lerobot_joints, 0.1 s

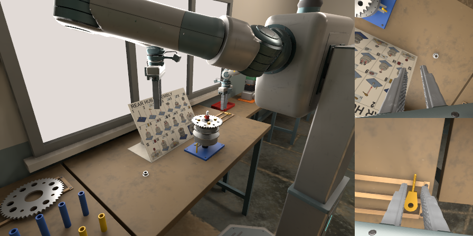R joints 80 48 -109 76 -90 62 -159, 652 -421 51, 0 0 -100, 14 -99 0, 28. L joints 120 62 -123 133 96 -76 -69, 439 315 297, 0 0 -100, -70 72 0, 27. Torso joints 868. Base. Camera -228 752 579, 71 -58 -40, -63 -78 1
{"right_j1.pos": 80.0, "right_j2.pos": 48.1, "right_j3.pos": -109.4, "right_j4.pos": 75.8, "right_j5.pos": -90.0, "right_j6.pos": 62.1, "right_j7.pos": -159.0, "right_grip.pos": 22, "left_j1.pos": 120.4, "left_j2.pos": 61.8, "left_j3.pos": -123.1, "left_j4.pos": 133.4, "left_j5.pos": 96.1, "left_j6.pos": -76.2, "left_j7.pos": -68.9, "left_grip.pos": 21, "t1.pos": 868.3, "forward.pos": 0.0, "left.pos": 0.0, "turn_left.pos": 0.0}

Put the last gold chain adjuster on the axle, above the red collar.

{"right_j1.pos": 79.3, "right_j2.pos": 47.8, "right_j3.pos": -109.5, "right_j4.pos": 75.2, "right_j5.pos": -90.1, "right_j6.pos": 61.5, "right_j7.pos": -159.3, "right_grip.pos": 22, "left_j1.pos": 120.4, "left_j2.pos": 61.8, "left_j3.pos": -123.1, "left_j4.pos": 133.4, "left_j5.pos": 96.1, "left_j6.pos": -76.2, "left_j7.pos": -68.9, "left_grip.pos": 21, "t1.pos": 868.2, "forward.pos": 0.0, "left.pos": 0.0, "turn_left.pos": 0.0}
